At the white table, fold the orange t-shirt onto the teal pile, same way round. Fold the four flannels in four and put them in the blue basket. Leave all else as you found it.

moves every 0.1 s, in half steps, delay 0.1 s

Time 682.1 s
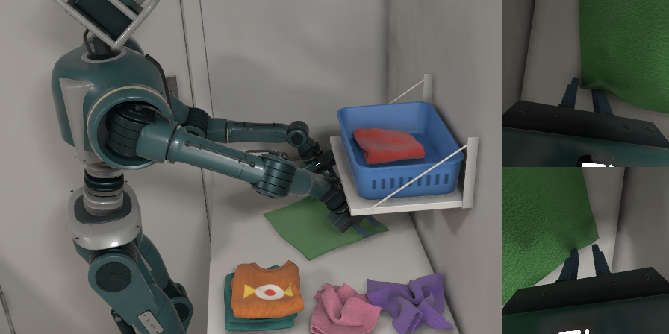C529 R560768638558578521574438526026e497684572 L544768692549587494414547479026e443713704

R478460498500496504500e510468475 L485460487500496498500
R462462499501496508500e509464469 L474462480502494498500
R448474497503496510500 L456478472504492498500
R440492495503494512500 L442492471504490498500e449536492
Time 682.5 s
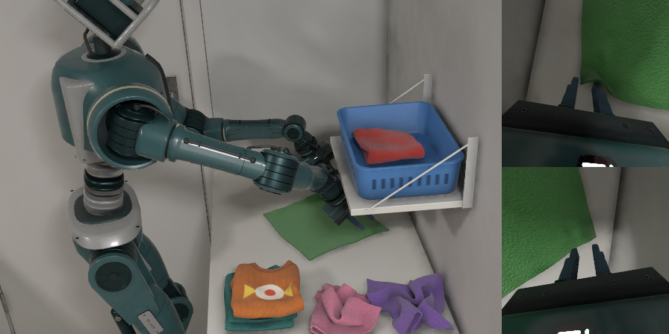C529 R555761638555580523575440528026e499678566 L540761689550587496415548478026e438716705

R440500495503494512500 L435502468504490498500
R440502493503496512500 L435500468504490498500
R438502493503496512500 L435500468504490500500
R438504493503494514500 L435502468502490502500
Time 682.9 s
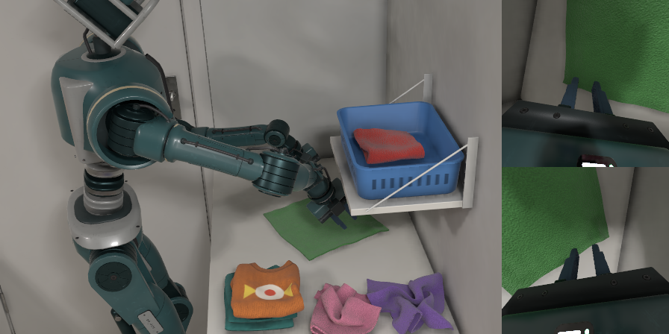C529 R540761636546585527580447529026e498677559 L525760681551586503418550472026e426723703

R439506491498494518500 L435506464499492510500
R439510487492492525500e505480494 L433510462494492520500
R441514487489492529500e508478503 L437514460490492527500
R443518485489492529500e506486505 L439518461487492529500
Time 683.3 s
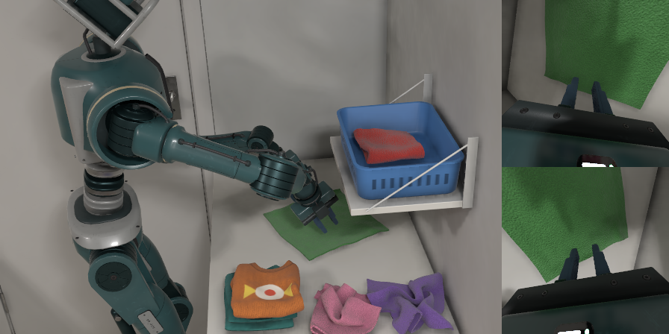C529 R528763634530592525586462535026e498674557 L511762674540591502415539465026e420726699

R453518486490494523500e503494506 L451516468490494525500
R467512489492494517500 L464512477492496519500
R482508494 L481508488
R494504499498498504500 L494502495500498504500
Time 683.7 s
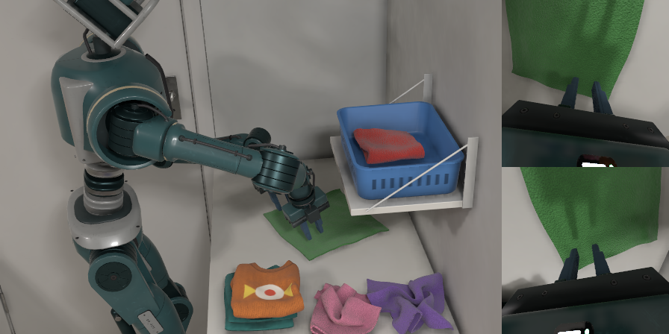C529 R520766631518596521588475540026e499673557 L504765669528596498411525461026e419727696

R498500500500500502500
L500500500
hold
R502504500 L500504500
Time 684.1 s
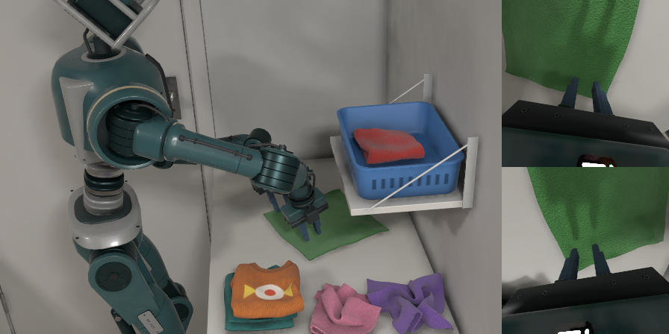C529 R520766631517596521588476540026e499673557 L503765668527596499412524460026e419727696

R502520500498502504500 L500518502498500504500
R502534500497502506500 L500532502497502506500
R500528500 L500528502497502506500
R500512500500500502500
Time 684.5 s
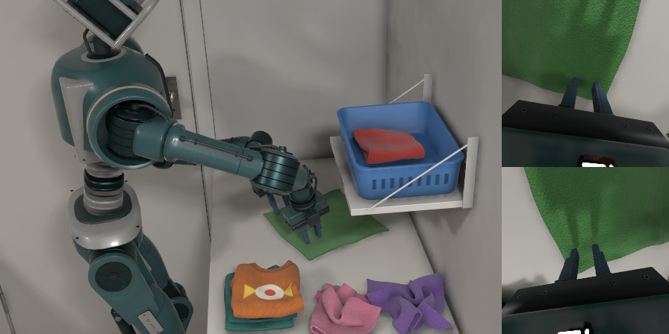C529 R520770631514597520589479540026e498676560 L503769669524597497411521460026e420727695

R500500500
hold
hold
R500502500 L500502500
L500504500
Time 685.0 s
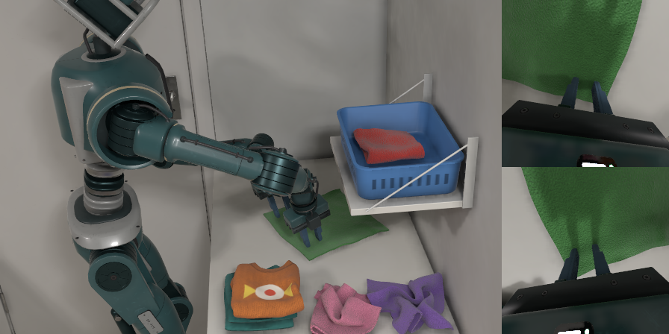C529 R520771631514597520589479540026e498676560 L503770669524597497410521461026e420727695

R500504500 L500506500
R500504500 L500506500
R500506500
L498504500
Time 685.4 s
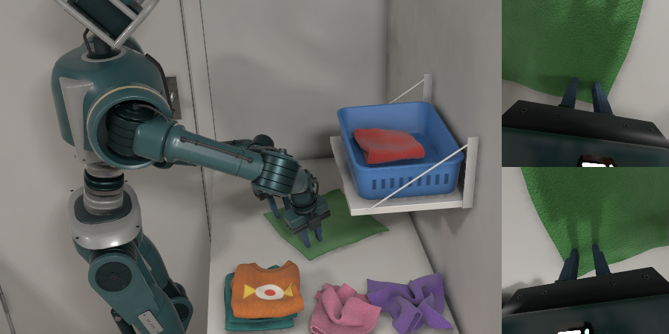C529 R520772631514597520589479540026e498676560 L503771669524597497410521461026e420727695

R500504500 L500506500
R500504500 L500508502
hold
hold
R494504499 L496506502
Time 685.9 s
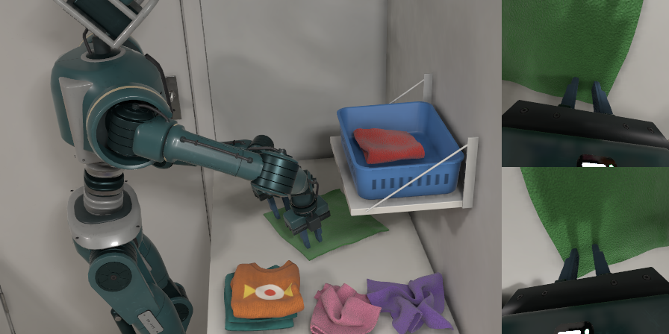C529 R520772631514597520589479540026e498676560 L503771669524597497410521461026e420727695

R488504499498502500500 L490504503500502500500
R476504500498504500500 L482504504500504500500
R466504501500506500500 L473504506502506500500
R458504500500508500500 L469506505502506500500
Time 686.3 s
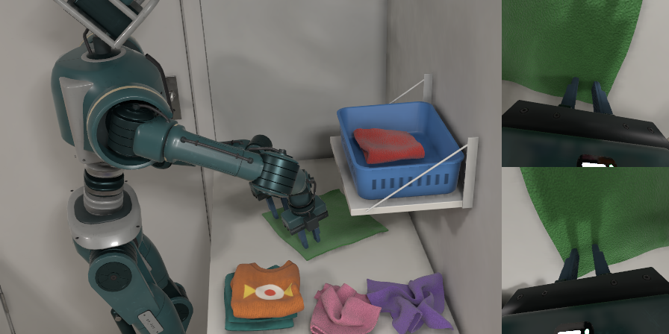C529 R516772631515597519590479538026e498677559 L500771669524597496410521463026e417727697

R456504500500508500500 L469506505500508500500
R458504500500508502500 L469504505500508502500
R458504500500508502500 L467506507500508502500
R456504500500508500500 L467506505500508500500
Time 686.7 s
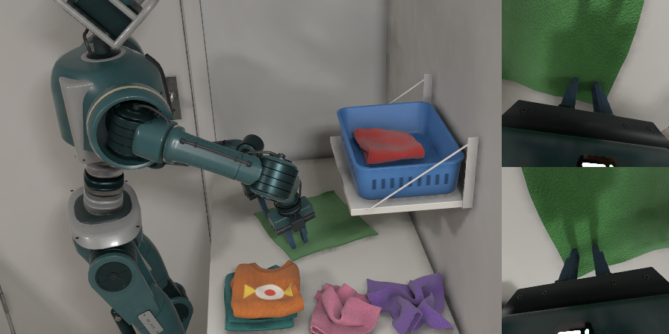C529 R509772632515597518592479533026e497679558 L495771670524597495408521467026e412728700

R456504500500508500500 L467504507502508500500
R458504500500508500500 L467504505502508502500
R458504500500508500500 L467506505500508502500
R462504501500508502500 L471504506500506500500
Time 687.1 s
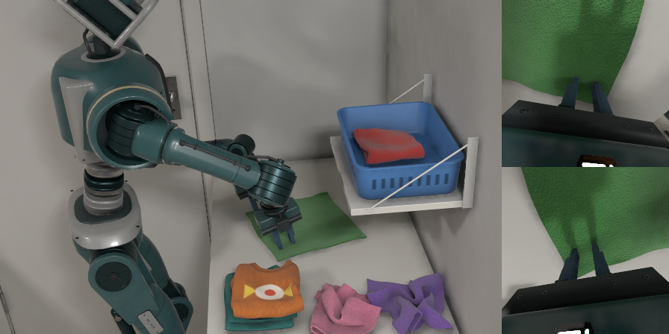C529 R499772632517597517594479527025e496681557 L488771671523597494406521473026e406728703

R470504501 L477504506500504500500
R480504500500504500500 L484506503500504500500
R488502499500502500500
hold
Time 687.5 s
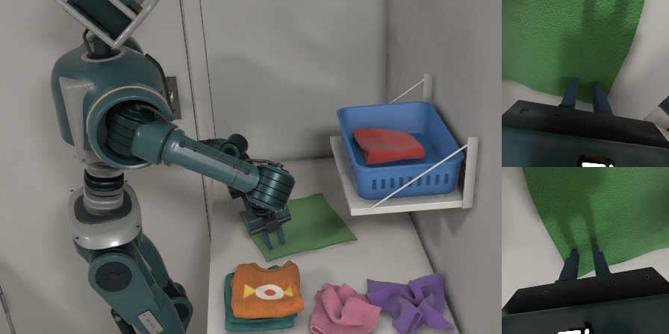C529 R495772632517597517595479525026e495683557 L485771671524597493406521475026e403728705

hold
hold
R504492500500500502522 L500492502500500504522
R510480501500500504500 L506482505499500506500
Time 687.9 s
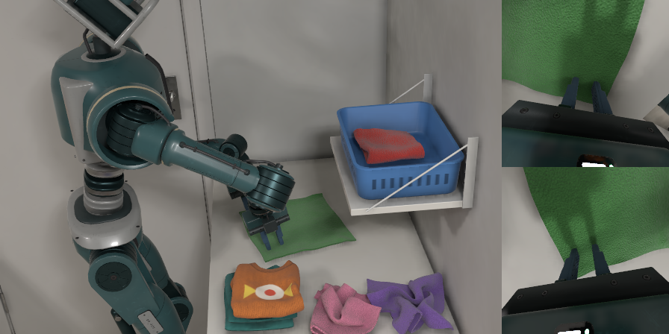C529 R495771632516597517595480525026e495683557 L485770672522597493405520475029e404728705

R526474502497500508500 L521474510499500510500
R538478503497500512500 L535476517497500514500
R552486507497500514500 L546484520497500514500
R556496507497500512500 L550494522497500512500
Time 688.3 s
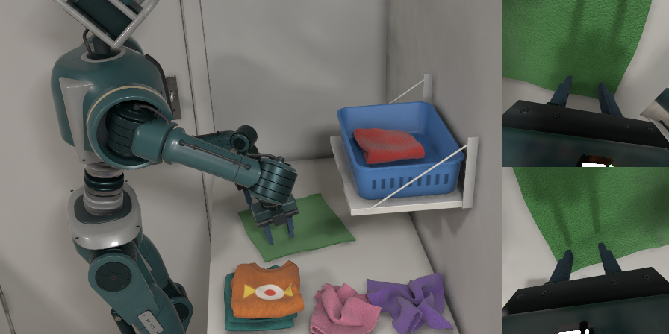C529 R502767632509599515596488525048e497678558 L491766675514599492404512475048e413727704

R558498507497500512500 L554498525497500512500
R556500505497498512500 L554498525497500512500
R554506505497498512500 L551504518497500512500
R546514502497500512500 L543514514497500512500
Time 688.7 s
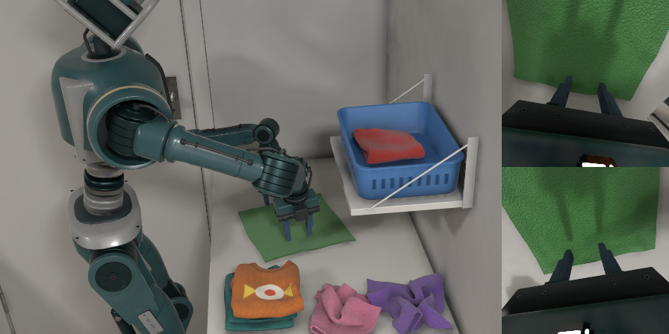C529 R515768634499599512597498526048e498677563 L503767679504599489403501475048e427722704

R528524502 L527522508
R512526501500500502500e499510516 L512526503
R500518500 L500518500
R500506500
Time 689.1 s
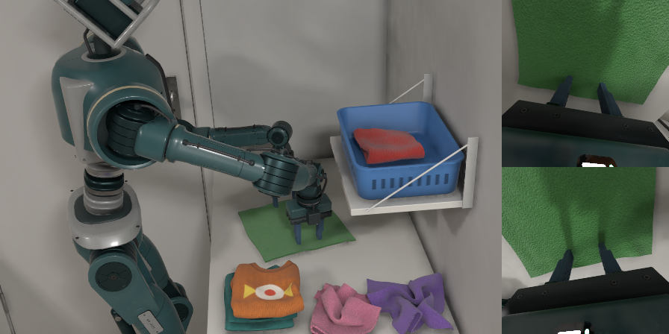C529 R518772634497599512597500526048e498680566 L505771680502599489403499475048e431720703

hold
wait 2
R500502498 L500502500
R500506498 L500506500
R500508500 L500508500
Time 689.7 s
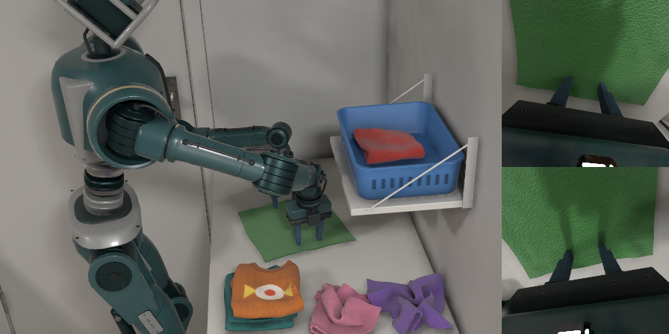C529 R518772634497599512597500526048e498680566 L505771680503599489403500475048e430721703

R500508502 L500508500
R500508500 L500508500
L500508500
L500508500
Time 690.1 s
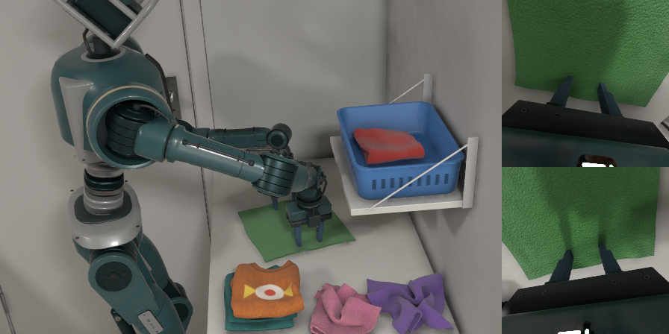C529 R518773634497599512597500526048e498680567 L505772680503599489403500475048e430721703

hold
L500508500
hold
hold
L500506500
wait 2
R500506500500500500497 L500506500500500502497
hold
R500508500500500500497
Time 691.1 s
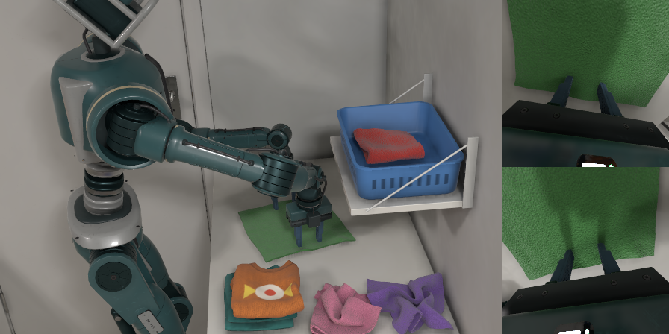C529 R518773634497599512597500526045e498680567 L506772680503599489403500475045e431721703

L500508500498500500497
R500506500500500500497
L498506500500500502497
R500506500500500500497
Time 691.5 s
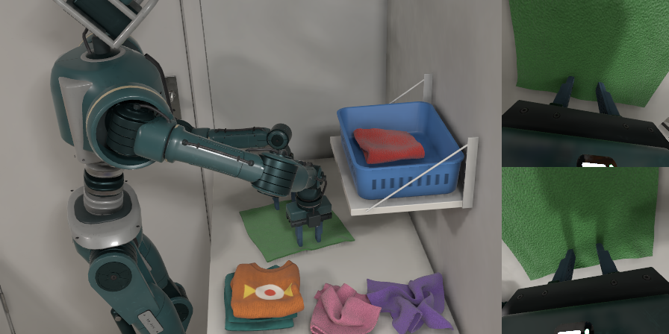C529 R518773634497599512597500526038e498680567 L506772680503599489403500475039e431721703

L498508500500500502497
R498506500500500500497
L498506500500498500497
R500508498500500502497
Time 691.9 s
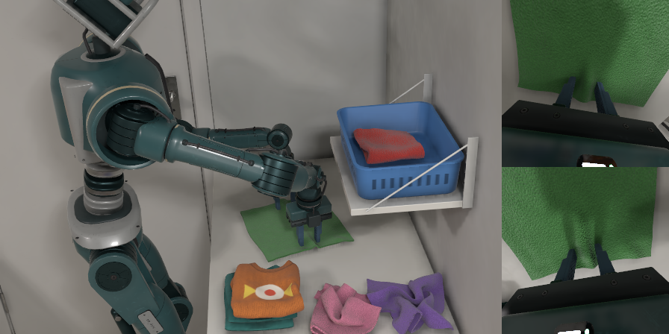C529 R518773634497599511597499526035e498680567 L506772680503599489403500474034e430721703

L498508500500500502497
R500506498500500500497
L498508500500500502497
R498508498500500500497
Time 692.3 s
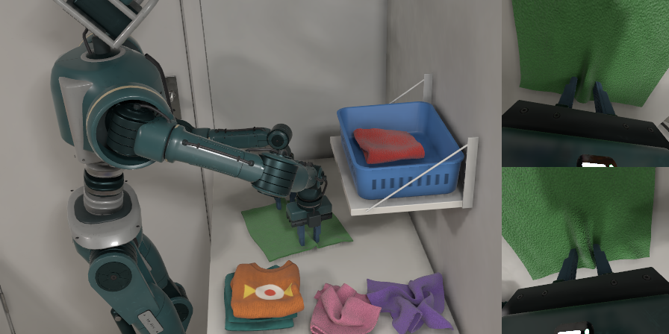C529 R518773634497599512597500526027e498680567 L506772680503599489403500474029e431721703

L498506500500500500497
R498506500500500500497
L498508502500500502497
R500508498500500502497
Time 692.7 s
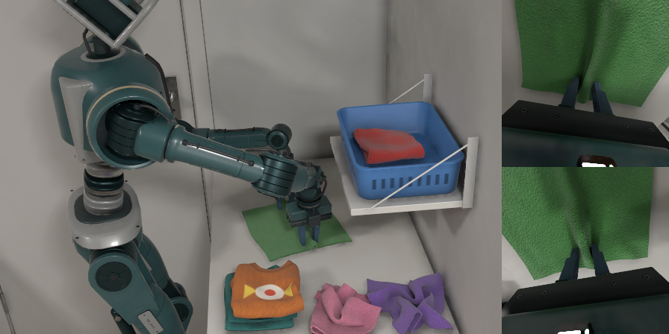C529 R518773634497599512597499526022e498680567 L506772680503599489403500474024e430721703

L498508502500500502497
R500508498500500500497
L498508500500500500497
R498506498498500500497
